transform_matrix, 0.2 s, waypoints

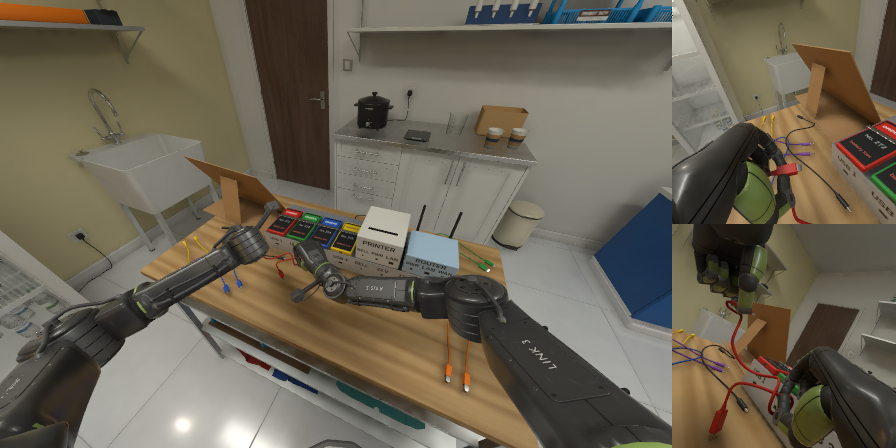R 600 168 88, 51 51 -69, 62 34 71, 0, tips 19 40 105, 20 49 106, 7 45 62, -10 43 56, -22 42 51. L 572 287 159, 49 -5 -87, -37 -91 -16, 0, tips 16 -36 105, 19 -56 108, 6 -45 62, -10 -43 56, -22 -41 51. Base. Head 4 39. Camera 110 8 628, 77 5 -63, 7 -100 0
right matrix: -0.598 0.620 0.509 0.600 0.789 0.343 0.510 0.168 0.141 0.706 -0.694 0.088; gripper: 0.000; thumb: 0.019 0.040 0.105; index: 0.020 0.049 0.106; middle: 0.007 0.045 0.062; ring: -0.010 0.043 0.056; little: -0.022 0.042 0.051
left matrix: 0.789 -0.374 0.487 0.572 -0.403 -0.914 -0.049 0.287 0.464 -0.158 -0.872 0.159; gripper: 0.000; thumb: 0.016 -0.036 0.105; index: 0.019 -0.056 0.108; middle: 0.006 -0.045 0.062; ring: -0.010 -0.043 0.056; little: -0.022 -0.041 0.051
base: 0.000 0.000 0.000
head: 0.067 0.680

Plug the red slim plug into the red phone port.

right matrix: -0.598 0.618 0.510 0.600 0.789 0.343 0.510 0.162 0.140 0.707 -0.693 0.075; thumb: 0.021 0.059 0.092; index: 0.024 0.031 0.093; little: -0.021 0.041 0.051
left matrix: 0.861 -0.222 0.458 0.590 -0.243 -0.970 -0.014 0.299 0.448 -0.100 -0.889 0.115; thumb: 0.020 -0.054 0.094; index: 0.023 -0.036 0.094; little: -0.021 -0.041 0.052
